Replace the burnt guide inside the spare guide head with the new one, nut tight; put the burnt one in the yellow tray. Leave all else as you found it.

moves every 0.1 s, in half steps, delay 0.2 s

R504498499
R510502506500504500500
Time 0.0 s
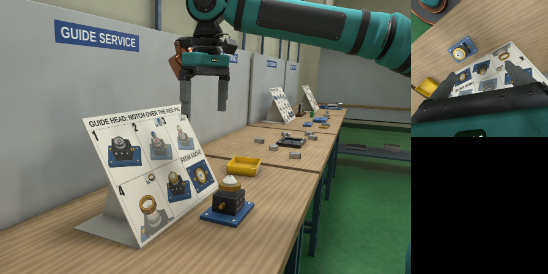C511 R499523433500600500432500427110

R518508516500512500466
R532520529500522500500
R543532541500532500500
R550544545500538500500
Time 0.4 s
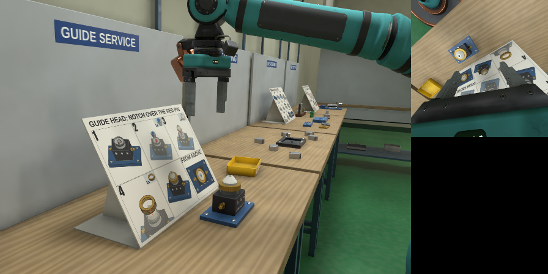C511 R501524435500600500429500430078

R551552547500542500500
R548560544500542502500
R543566541502542500500
R537572534502542500500
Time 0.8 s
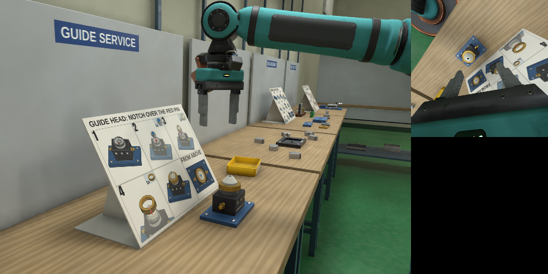C511 R509533442500600499415500448076

R532576529502542500500
R526580522500542500500
R521580517500540500500
R513572509500536500500
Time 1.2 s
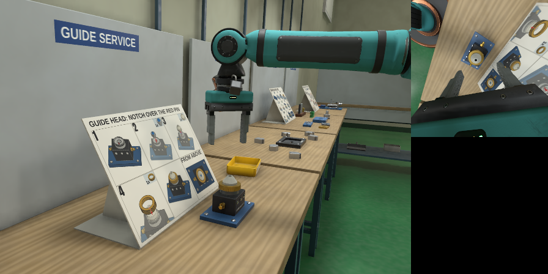C511 R514544448500600500405500469076

R507558504502528500500
R504536501502518501500
hold
R502504500
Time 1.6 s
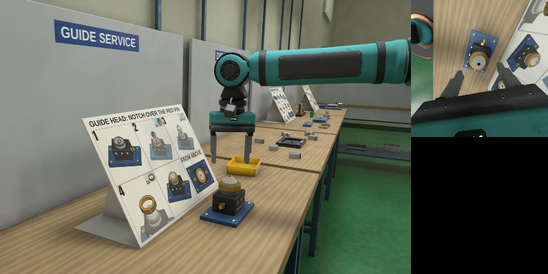C511 R517557450500600500400500491076

R502498500500500500500
hold
hold
hold
hold
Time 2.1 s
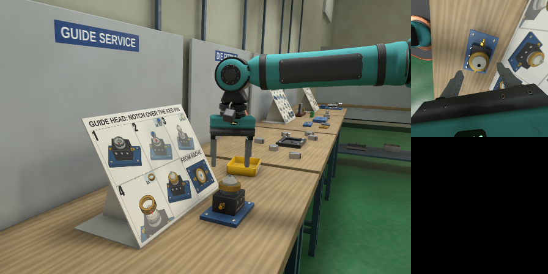C511 R517560451500600500400500495076

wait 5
R504496499
hold
hold
hold
R504500499500500500494
R504518499
R504538501
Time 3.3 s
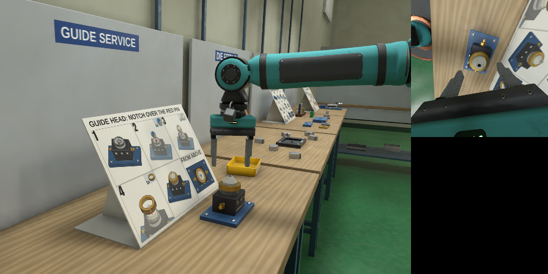C511 R517560450500600500400500495076

R504556501
R504560501
R504552499
R502538500
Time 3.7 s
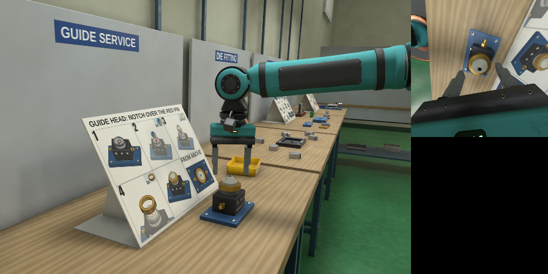C511 R517567451500600500400500495070

R502522500
hold
hold
hold
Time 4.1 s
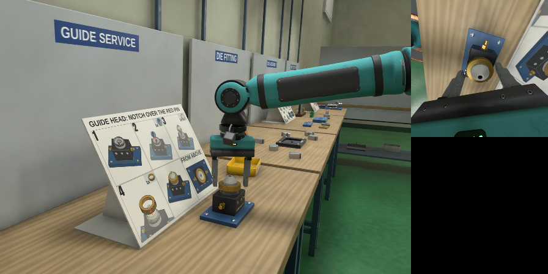C511 R517574451500600500400500495070

R502498500500502500476
hold
hold
R506498499500500500500
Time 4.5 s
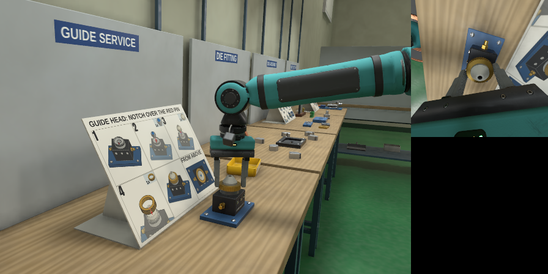C511 R517574451500600500400500495058

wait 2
R506498499500464500500
R504498499500426500500
R504498499500390500500
R504498499500374500500
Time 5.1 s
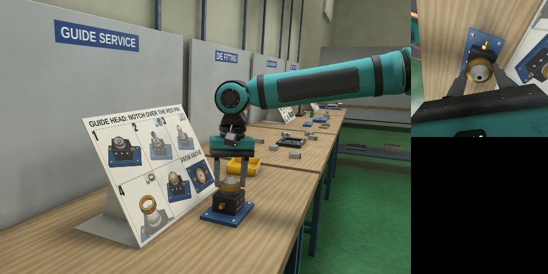C511 R517574451500600500401500485057

R504498499500366500500
R504498499500364500500
R504498499500364500500
R504498499500366500500
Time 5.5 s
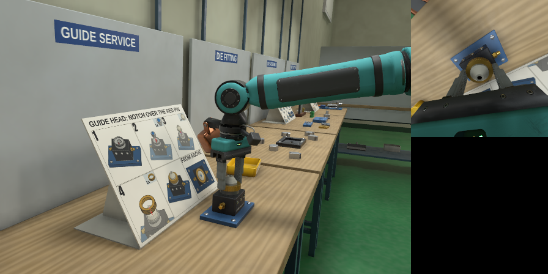C511 R517574451500600500431500428057

R504498499500366500500
R504498499500366500500
R504498499500364500500
R504498499500364500500
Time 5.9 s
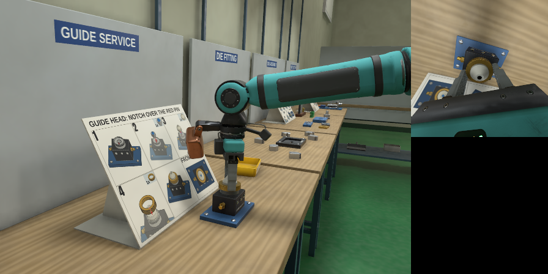C511 R517574451500600500515500401057

R504498499500364500500
R506498499500366500500
R506498499500366500500
R506498499500366500500
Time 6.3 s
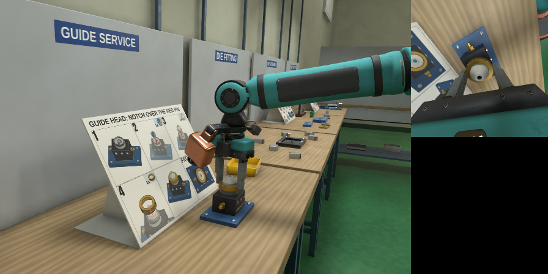C511 R517574451500600500577500436057

R506498499500364500500
R506498499500364500500
R506498499500364500500
R506498499500370500500
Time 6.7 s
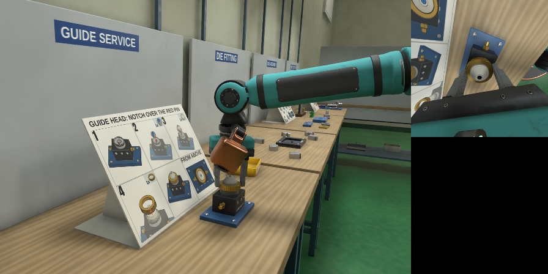C511 R517573451500600500597500523057

R506498499500398500500
R506498499500432500500
R506498499500464500500
R506500499500488500510
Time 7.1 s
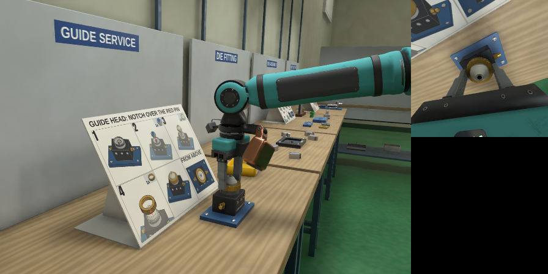C511 R517573451500600500558500581057

R506500499500524500500
R504500499500556500500
R502498500500590500500
R500498500500612500500
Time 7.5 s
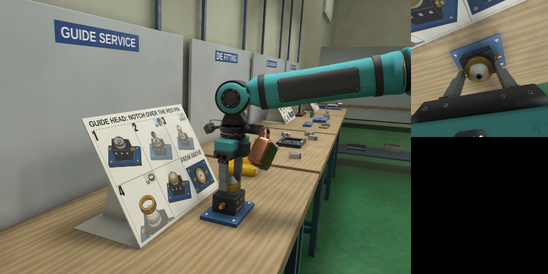C511 R517574451500600500553500585067

R502498500500624500500
R502498500500628500500
R502498500500628502500
R502498500500628502500
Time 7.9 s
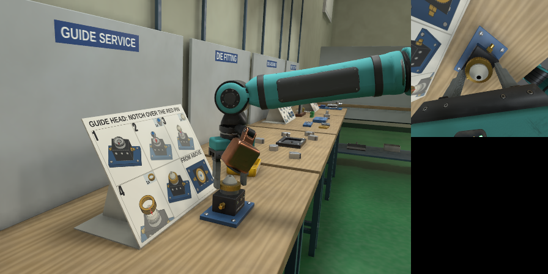C511 R517574451500600500592500538067

R502498500500628502500
R502498500500628500500
R502496500500628500500
R502496500500628502500
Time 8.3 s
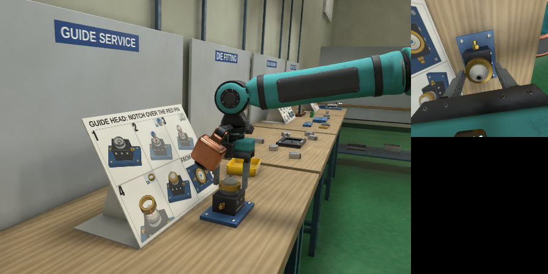C511 R517574451500600500588500453067

R504496499500628502500
R504498499500628502500
R502498500500628500500
R502498500500628500500
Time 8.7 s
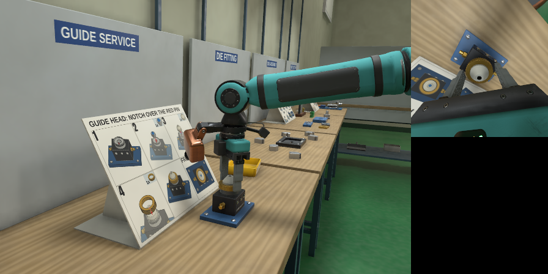C511 R517574451500600500528500404067

R502498500500628500500
R502498500502628500500
R502498500502628500500
R502498500502628500500
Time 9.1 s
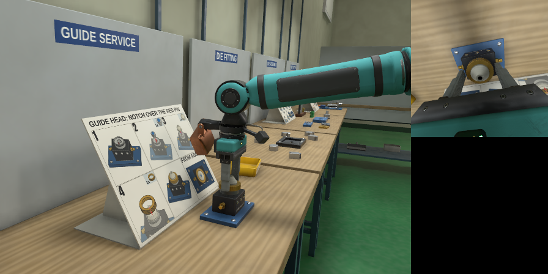C511 R517574451500600499461500408067

R502498500500630500500
R502498500500630500500
R501498498500628500500
R501498498500628500500
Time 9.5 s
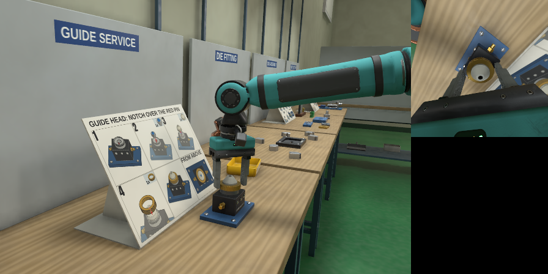C511 R517574451500600500404500473067

R502498500500628500500
R502498500500628500500
R502498500500628500500
R502498500500628500500
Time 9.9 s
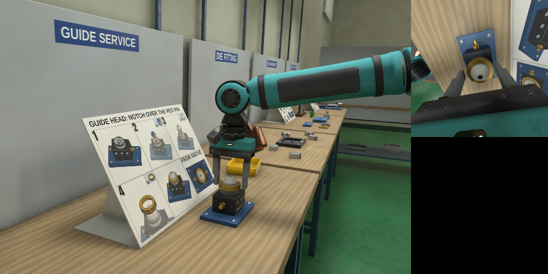C511 R517574451500600500413500550067

R502498500500628500500
R502498500500620500500
R502498500500584500500
R502498500500542500500
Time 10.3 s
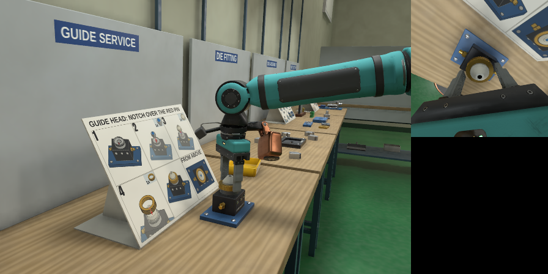C511 R517574451500600500474500597067

hold
R502496500498502500479
hold
hold
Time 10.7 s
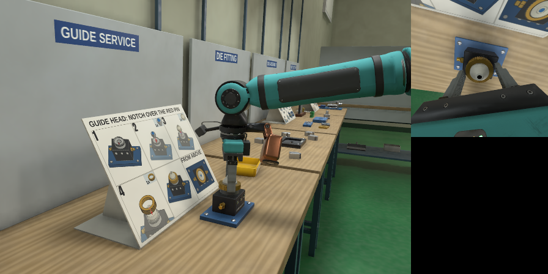C511 R517574451500600501501499600067

R502498500500498500500
hold
hold
R502498500500464500500
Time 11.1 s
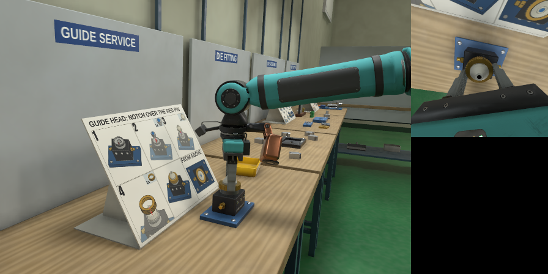C511 R517574451500600500501500600057

R502498500500426500500
R502498500500390500500
R502496500500376500500
R501496498500370500500
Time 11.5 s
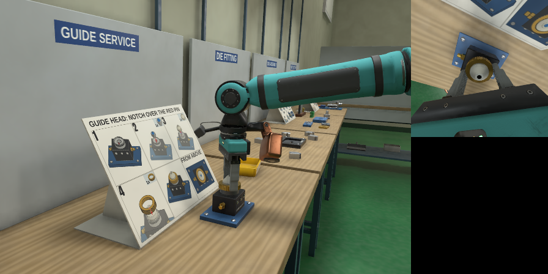C511 R517574451500600500474500597057

R501496498500368500500
R503496497500366500500
R503496497500366500500
R503496497500366500500
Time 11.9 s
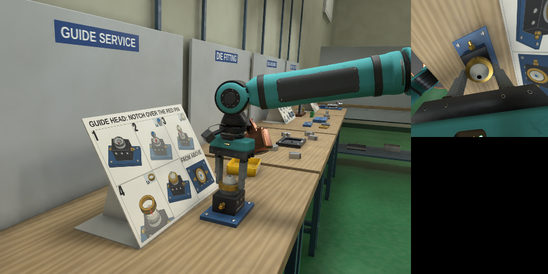C511 R517574451500600500419500558057

R503496497500366500500
R505496497500366500500
R505496497500366500500
R505496497500368500500
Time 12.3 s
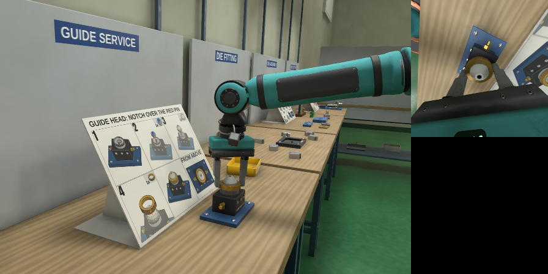C511 R517574451500600500405500470057

R507496496500368498500
R507496496500368498500
R508496498500366498500
R508496498500366498500
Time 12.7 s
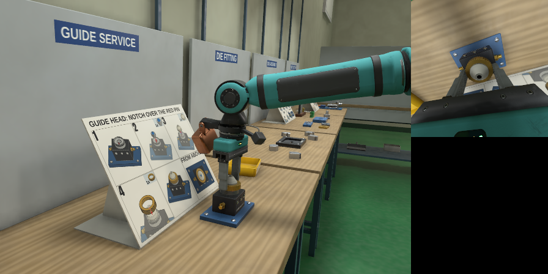C511 R517574451499600500457500410057

R508496498500366498500
R508496498500366498500
R508496500501366498500
R508496500501368498500
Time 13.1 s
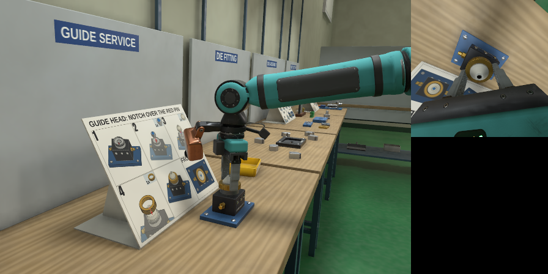C511 R517574451499600500537500407057

R506496500501368498500
R506496500502368500500
R506496500502366500500
R506496500502366500500
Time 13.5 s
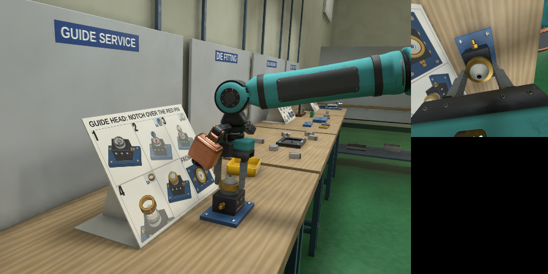C511 R517573450500600500593500463057

R504496501502366500500
R504496501500366500500
R504496501500372500500
R504498501500400500500
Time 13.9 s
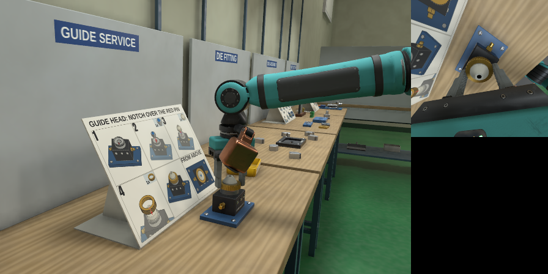C511 R517573450500600500590500543057

R502498501500432500500
R502498501500466500500
R502498501500490500510
R502498501500524500500
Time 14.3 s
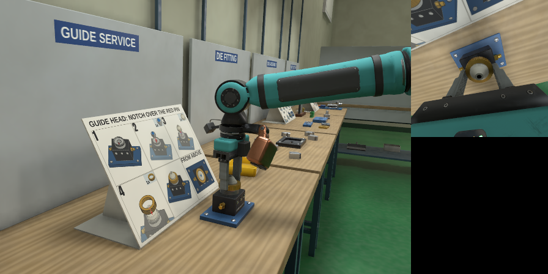C511 R517573451500600500554500584057

R502498500500558500500
R502498500500592500500
R502498500500612500500
R502498500500624500500
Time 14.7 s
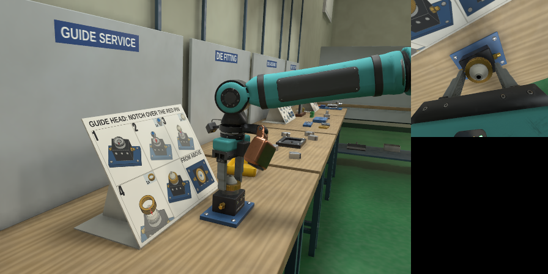C511 R517573451500600500561500580067

R502498500500628500500
R502498500500630502500
R502498500500628502500
R502498500500628502500
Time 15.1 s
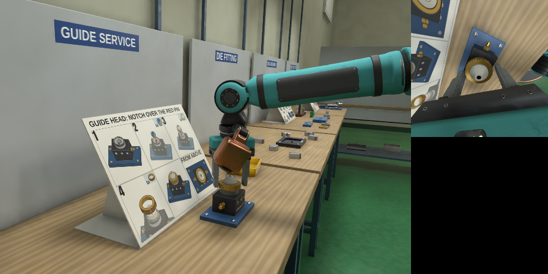C511 R517573451501600500600500510067

R502498500500628500500
R502498500500628500500
R502496500500628500500
R502496500500628500500
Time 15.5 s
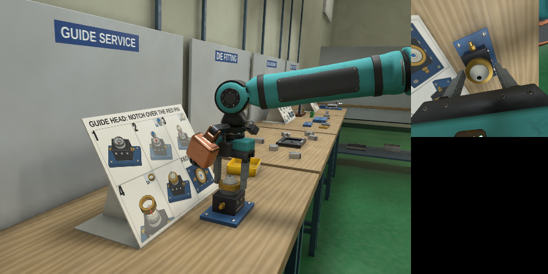C511 R517574451500600500577500436067

R502496500500628502500
R502498500500628502500
R504498499502628500500
R504498499500628500500
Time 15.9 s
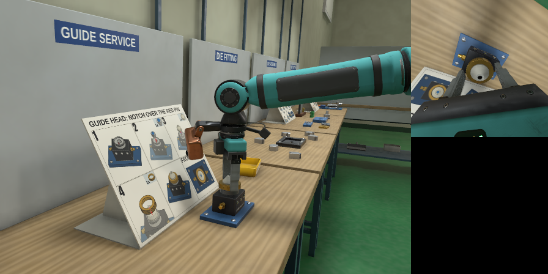C511 R517573451500600500509500400067

R502498500500628500500
R501498498500628500500
R501498498500628500500
R502498500502628500500
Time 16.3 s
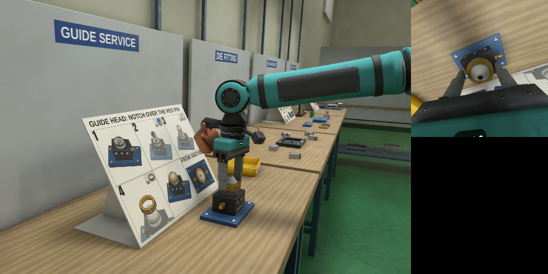C511 R517573451500600500436499424067

R502498500502628500500
R502498500500628500500
R502498500500628500500
R502498500500628500500
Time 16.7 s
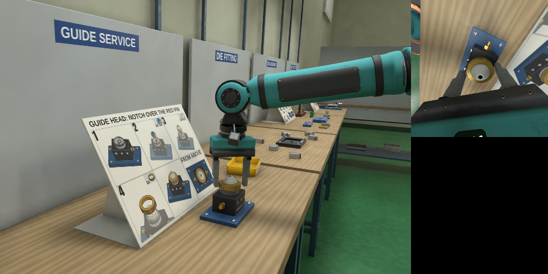C511 R517573451500600500400500492067

R502498500500628500500
R502498500500628500500
R502498500500628500500
R502498500498628500500
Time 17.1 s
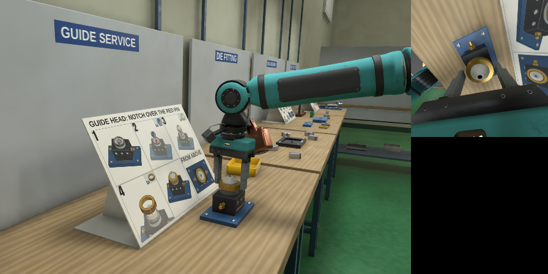C511 R517573451500600500424499565067

R502498500498622500500
R502498500498586500500
hold
hold
